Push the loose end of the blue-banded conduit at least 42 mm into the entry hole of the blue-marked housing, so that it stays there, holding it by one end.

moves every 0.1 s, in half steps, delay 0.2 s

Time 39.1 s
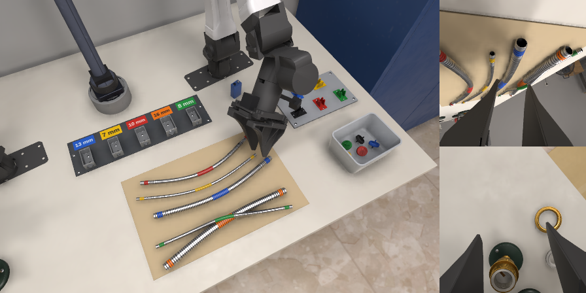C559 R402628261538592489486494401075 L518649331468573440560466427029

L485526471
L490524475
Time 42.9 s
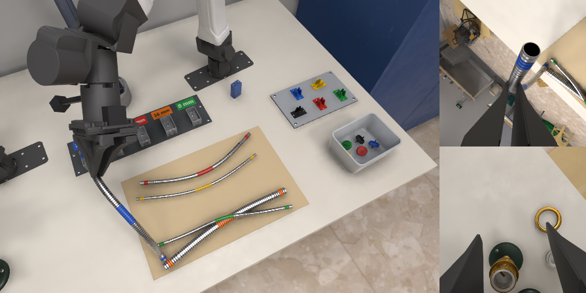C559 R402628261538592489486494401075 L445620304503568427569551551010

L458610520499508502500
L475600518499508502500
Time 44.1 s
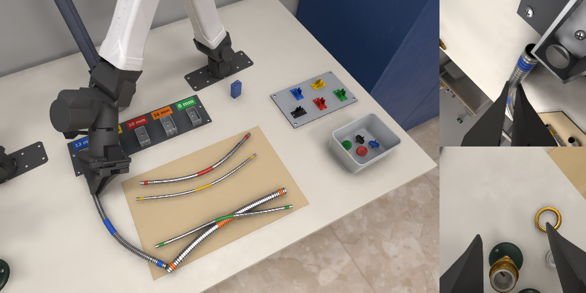C559 R402628261538592489486494401075 L430654311495568427571554546010

hold
L505496505495508497500
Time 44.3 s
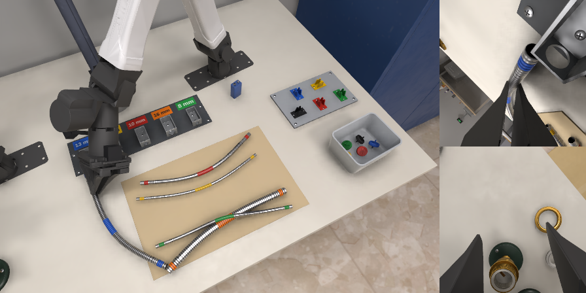C559 R402628261538592489486494401075 L430654311495568427571554546010

L509490513489516493500
L507490514
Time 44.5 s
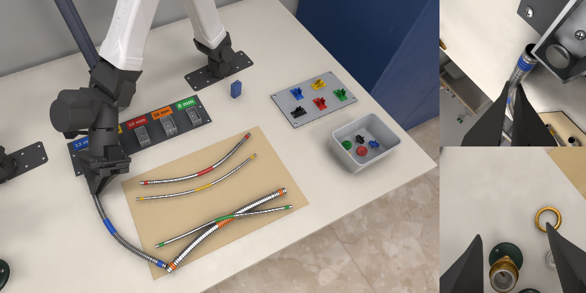C559 R402628261538592489486494401075 L431654311494568427571554545010

L502492507494506498500
L497496503
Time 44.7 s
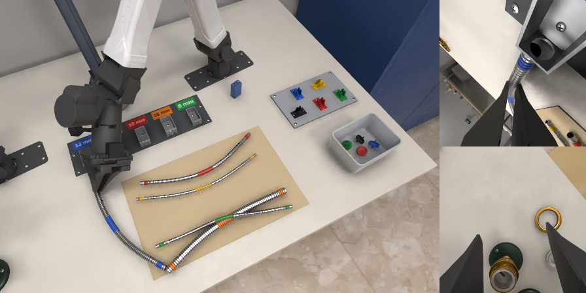C559 R401628261538592489486494401075 L432653313492566425575554539010

L498498501
hold
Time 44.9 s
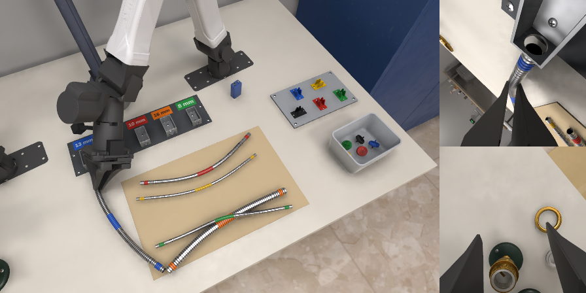C559 R402628261538592489486494401075 L432653313491565425575554538010

hold
hold
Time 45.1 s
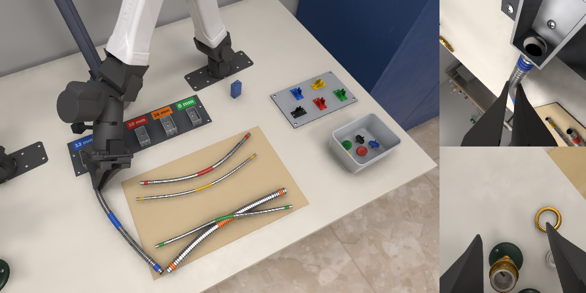C559 R402628261538592489486494401075 L432653313491565425575554538010

hold
hold
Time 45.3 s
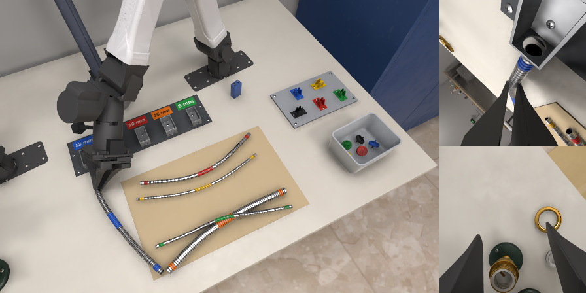C559 R402628261538592489486494401075 L432653313491565425575554538010

L496498501
L493498502
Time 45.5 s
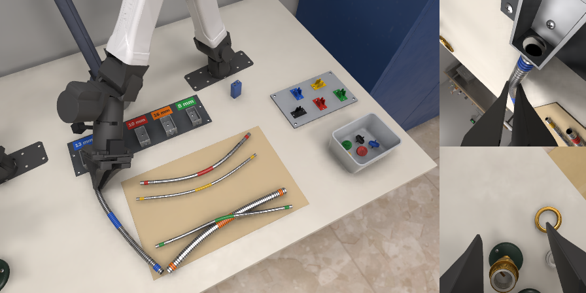C559 R402628261538592489486494401075 L432653313491565425575554538010

L492498506
L491498510
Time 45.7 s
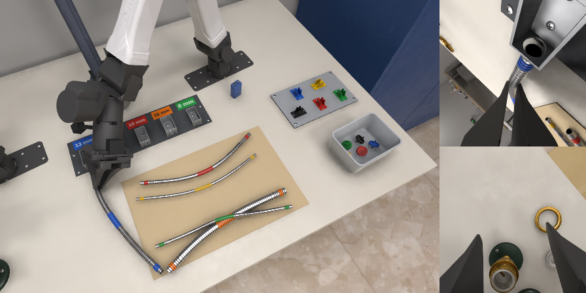C559 R402628261538592489486494401075 L431653313491565425575554538010

L489502520502500501500
L485502527504498501500
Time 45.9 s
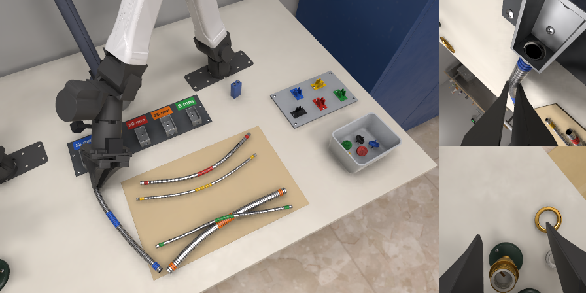C559 R402628261538592489486494401075 L431653314491565424575554537010

L483504533505498503500
L483502535505498503500
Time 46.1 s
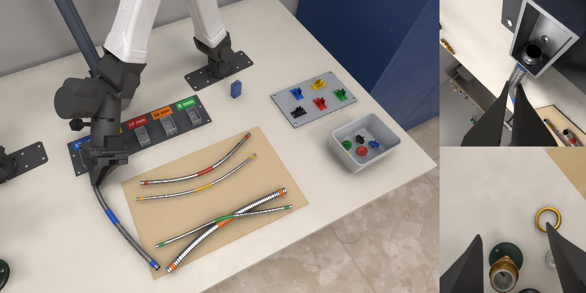C559 R402628261538592489486494401075 L429653317491566425575554538010

L484502531505500503500
L487500528503500503500
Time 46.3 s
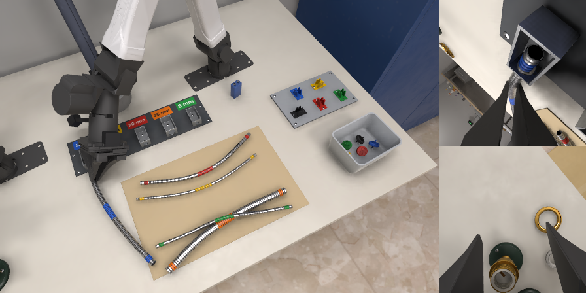C559 R402628261538592489486494401075 L428654320491567426575554540010

L491500520
L493500513
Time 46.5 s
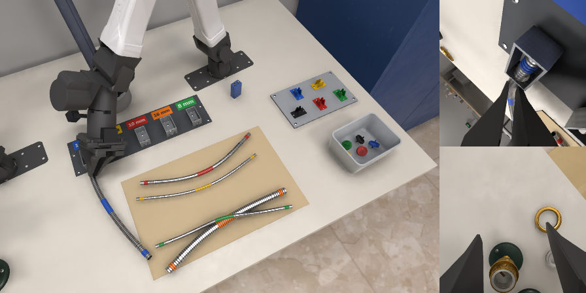C559 R402628261538592489486494401075 L426654323491568427574554540010

L491500510
hold
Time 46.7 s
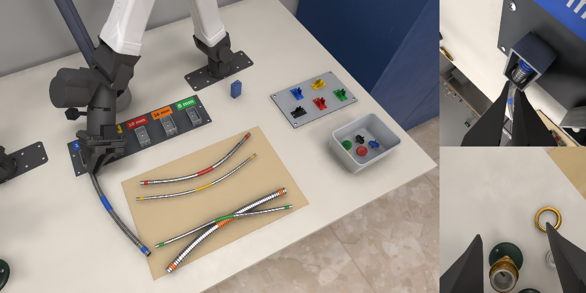C559 R402628261538592489486494401075 L426653323492567426574554541010

hold
L495504503
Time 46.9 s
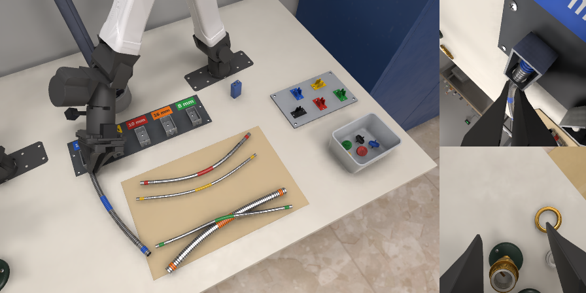C559 R402628261538592489486494401075 L426653323492567426574554541010

L499506498503502503516
L499506498
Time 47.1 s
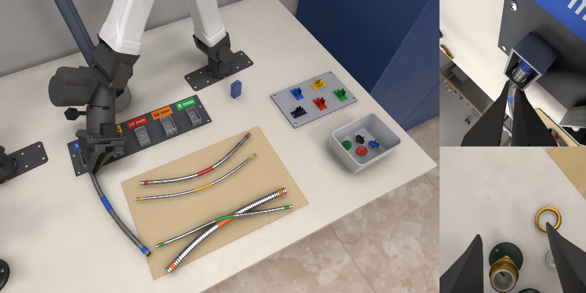C559 R402628261538592489486494401075 L426653323492567426574554541010

hold
hold
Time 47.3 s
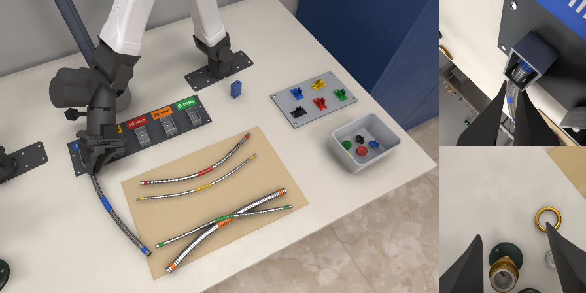C559 R402628261538592489486494401075 L427654323492567426574554541025

L500498500502502501500
L513480499
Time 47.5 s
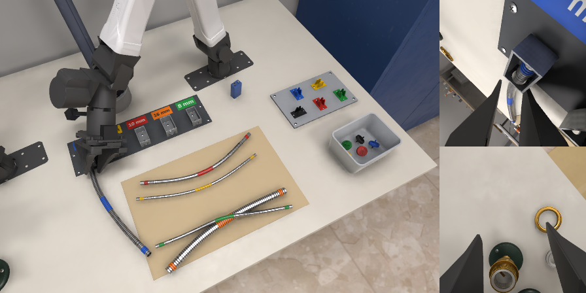C559 R402628261538592489486494401075 L426654323491568427574554541026

L526454496
L540430498
